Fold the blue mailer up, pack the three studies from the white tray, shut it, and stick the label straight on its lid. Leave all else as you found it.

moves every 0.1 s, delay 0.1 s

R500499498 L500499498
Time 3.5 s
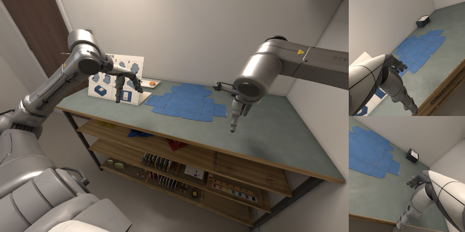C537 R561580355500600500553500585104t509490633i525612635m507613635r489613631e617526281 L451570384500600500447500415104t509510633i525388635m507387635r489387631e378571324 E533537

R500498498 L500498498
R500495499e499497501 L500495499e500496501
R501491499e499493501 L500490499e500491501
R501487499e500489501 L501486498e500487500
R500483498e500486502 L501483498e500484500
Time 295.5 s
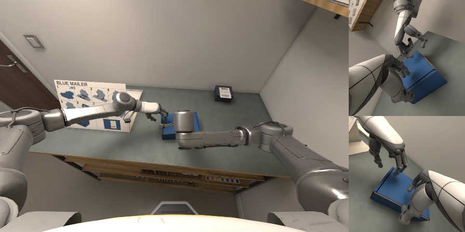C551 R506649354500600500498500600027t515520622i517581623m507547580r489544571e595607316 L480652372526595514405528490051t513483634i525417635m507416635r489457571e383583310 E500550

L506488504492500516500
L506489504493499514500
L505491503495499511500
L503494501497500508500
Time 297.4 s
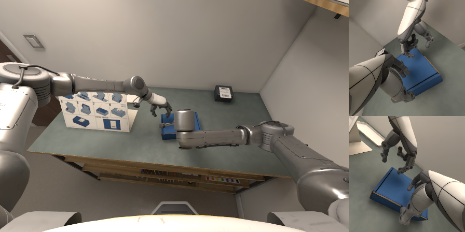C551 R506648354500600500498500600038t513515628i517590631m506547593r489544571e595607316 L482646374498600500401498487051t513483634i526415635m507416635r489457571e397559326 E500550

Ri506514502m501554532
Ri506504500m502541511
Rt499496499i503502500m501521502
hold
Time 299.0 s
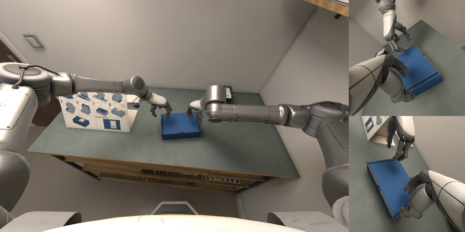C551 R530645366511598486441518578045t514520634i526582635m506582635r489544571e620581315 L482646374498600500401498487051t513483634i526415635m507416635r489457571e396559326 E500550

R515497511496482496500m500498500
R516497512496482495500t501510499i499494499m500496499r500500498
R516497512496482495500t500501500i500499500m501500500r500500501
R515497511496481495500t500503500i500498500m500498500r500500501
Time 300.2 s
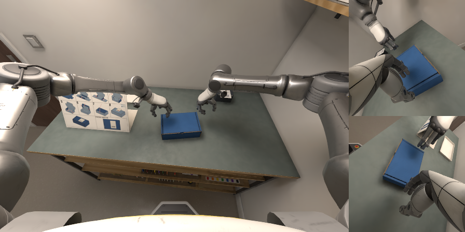C551 R552644382544590498410544508040t514522634i525579635m507579635r489544571e614563324 L482646374498600500401498487051t513483634i526415635m507416635r489457571e396559326 E500550

R516501509500481493500
R515501510500482493500
R516502510501482494500e490497507
R516503509502481494500
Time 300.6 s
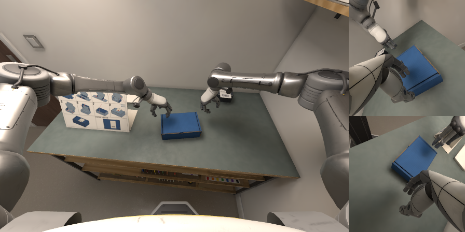C551 R559645387551586511416552483040t514522634i525579635m507579635r489544571e610562327 L482646374498600500401498487051t513483634i526415635m507416635r489457571e396559326 E500550

R517503508503481494500
R517503508503482494500
R517504508503482494500
R517505509503482494500
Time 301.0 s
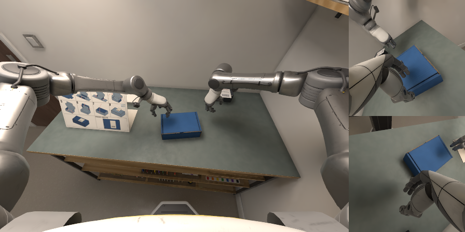C551 R567646392552580529429560463040t514522634i525579635m507579635r489544571e610561327 L482646374498600500401498487051t513483634i526415635m507416635r489457571e396559326 E500550

R517505509503482495500 L500499499
R517505509504481495500
R518505509504481495500
R518505508505482495500
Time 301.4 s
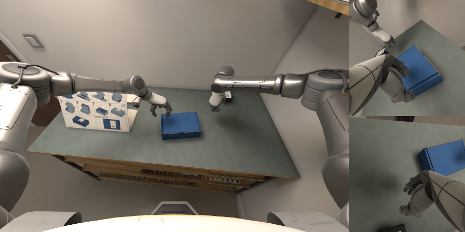C551 R574649398547575547446567448040t514522634i525579635m507579635r489544571e611561326 L482646374498600499401498487051t513483634i526415635m507416635r489457571e396559326 E500550

R518506508505482496500
R518506509506481497500
R519506509506481497500e508501494
R519506508506481497500
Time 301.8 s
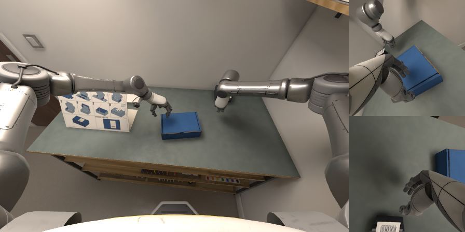C551 R581651403536568564465573442040t514522634i525579635m507579635r489544571e615562323 L482646374498600500401498487051t513483634i526415635m507416635r489457571e396559326 E500550

R519506509506482497500
R517508512505482497500
R516508517505483498500
R512509522505486499500
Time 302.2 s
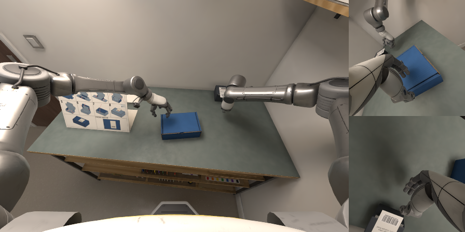C551 R588655409519561577485579440040t514522634i525579635m507579635r489544571e619563320 L482646374498600500401498487051t513483634i526415635m507416635r489457571e396559326 E500550

R507508523504489499500
R502504516503494499500
R500501505
hold
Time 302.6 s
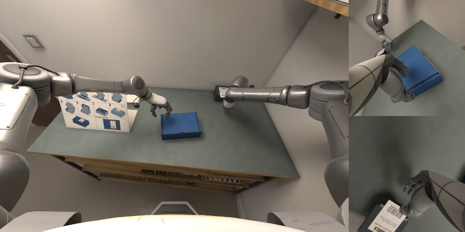C551 R591658418509558581494582443040t514522634i525579635m507579635r489544571e617567321 L482646374498600499401498487051t513483634i526415635m507416635r489457571e396559326 E500550

hold
hold
hold
hold
R498498499
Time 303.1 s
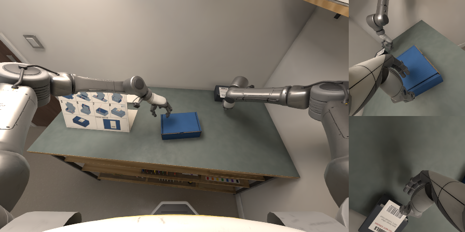C551 R591658418510557581494582443040t514522634i525579635m507579635r489544571e617567321 L482646374498600500401498487051t513483634i526415635m507416635r489457571e396559326 E500550

hold
hold
hold
R499499507t501505500i500497500m500497500
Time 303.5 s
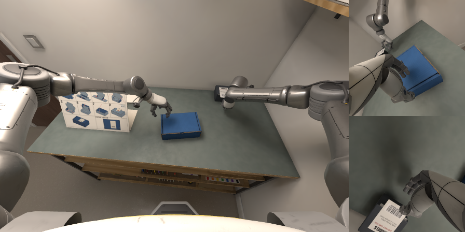C551 R590658418510557581493582443040t514522634i525579635m507579635r489544571e617567321 L482646374498600500401498487051t513483634i526415635m507416635r489457571e396559326 E500550

R500499515t501506500i500495500m500495500
R500499517t501506500
R501499516500500500500t501505500i500495500m500495500
R501498513t501505500i500495500m500495500
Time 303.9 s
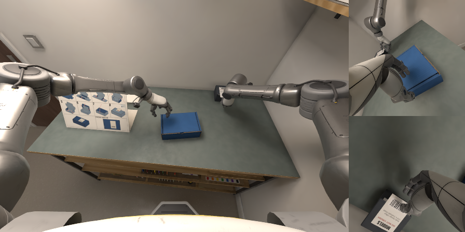C551 R591658424509557581493582443030t515528634i525574635m507575635r489544571e612569324 L482646374498600500401498487051t513483634i526415635m507416635r489457571e396559326 E500550

R501498509t501504500
R501498505t501504500i500495500m500495500
R500498502500500500500t501505500i500495500m500495500
R500497500t501505500i500495500m500495500
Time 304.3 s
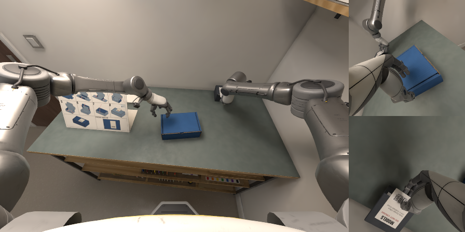C551 R591658428509558581493582443019t516533634i525568635m507569635r489544571e608570326 L482646374498600500401498487051t513483634i526415635m507416635r489457571e396559326 E500550

R500496499t501505500i500495500m500495500
R500496499t501505500i500495500m500495500
Rt501504500i500495500m500495500
R499497499t501505500i500495500m500495500
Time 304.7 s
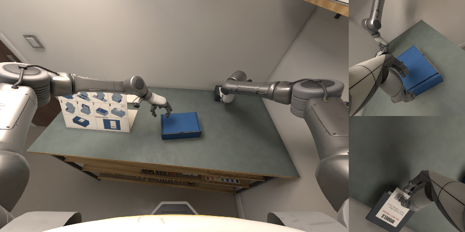C551 R591657429509558581493582443006t517540635i526562636m507562635r489544571e608570327 L482646374498600500401498487051t513483634i526416635m507416635r489457571e396559326 E500550

Rt501505500i500495500m500495500
Ri500495500m500495500
Rt500503499i500498499m500499499
Rt501510496i499496498m499497498r500500498
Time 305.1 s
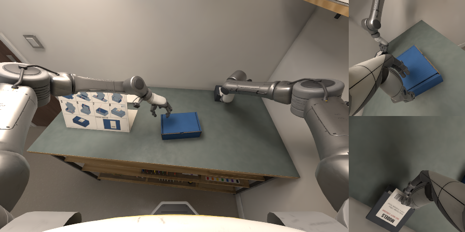C551 R591657429509558581493582443000t517543635i526557636m507558636r489544571e608569327 L482646374498600500401498487051t513483634i526416635m507416635r489457571e396559326 E500550

Rt502517493i498494497m499495496r500500497
Rt502516493m499493496r500500497
Rt501516494i498491497r500500497
R500497497t501515494m500493497r500500497 Lt501497500i500502500m500502500
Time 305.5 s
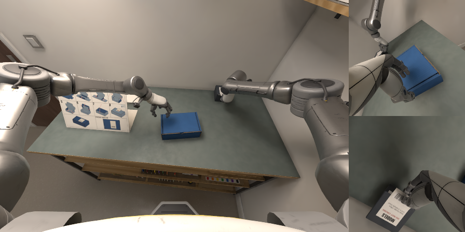C551 R591657429509558581493582443000t518545634i525557635m506558635r489544568e607569327 L482646373498600499401498487051t513483634i526415635m507416635r489457571e396559326 E500550

R500491497t501515494r500500497 Lt501493500i500505500m500505500
R500484498t501516494i498493497r500500497 Lt502490500i500509500m500508500
R500476497t501516494r500501497 Lt502489500i500510500m500510500
R498470495t501516494r500501497e505482500 Lt501496500i500505500m500505500
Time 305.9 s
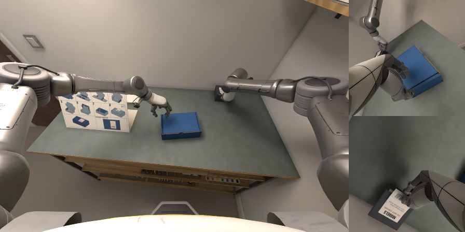C551 R591653429509558581493582443000t518545634i526557635m507557634r489544565e609568326 L482646373498600499401498487037t514475634i526422635m507422635r489457571e396559325 E500550

R493468491t501516494r500501497e506479500 Lt501496500i500505500m500505500
R485468488500499500500t501515494r500501498 Lt500497499m500502500
R471474484t501515494i498492497r500501498 Lt501487497i499507499m500506498r500500498
R460480481500498500500t501515494r500502499 Lt500499500i500502500m500502500r501500500
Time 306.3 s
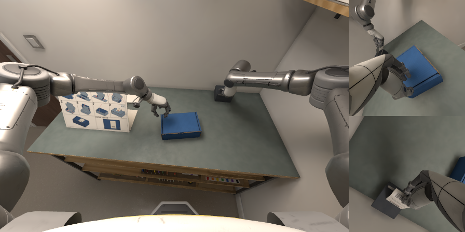C551 R587640425509557582494582443000t518545634i525557635m507557635r489545561e614558325 L482646374498600499401498487025t515470634i526428635m507428635r489457571e396559326 E500550

R454483479500498500500t501515494 Lt500494499i500504499m500503499r500500499
R453484479500498500500t500515494 Lt499505501i501498500m500499501r500500501
R452485478499498500500t500514495
R452485478499498500500t500514495e486492509 Le502503501
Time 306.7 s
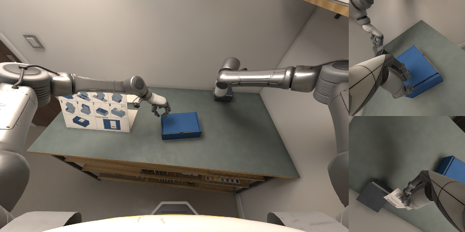C551 R568633416507557582496582443000t518545634i525557635m507557635r489547560e614554325 L482646374498600499401498487019t516466633i526431635m507430635r489457571e396559326 E500550

R453488477500497500500t500514495e485493509
R454493475500495500500t500514494
R458500470500494500500t500514494
R462507465500493501500t500514494
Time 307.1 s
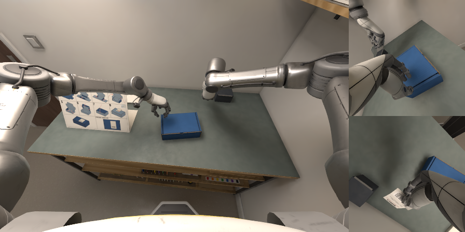C551 R548629406502557582499582443000t518545634i525557636m507557635r489547560e609551328 L482647374498600499401498487023t515469634i526429635m507430635r489457571e397559326 E500550

R465509461500494501500t500514495
R468508459500496500500t500514495
R469508458t500514495
R468508458499498500500t500514495 L502499500
